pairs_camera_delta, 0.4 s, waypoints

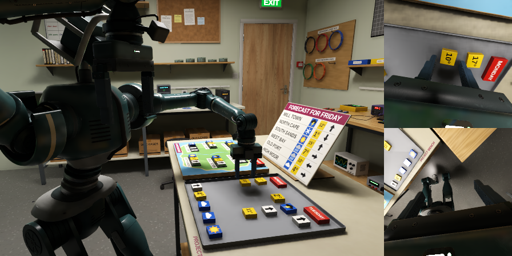R -116 -31 459, 2 98 22, -40 21 -89, 110. L 206 181 949, 2 98 22, 100 -4 6, 50. Base. Camera 433, -2 -98 -22

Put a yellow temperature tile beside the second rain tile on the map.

R: position x=+0 y=+0 z=+0 | L: position x=+0 y=+11 z=+4 rotation rx=+0.1 ry=-0.4 rz=-0.6
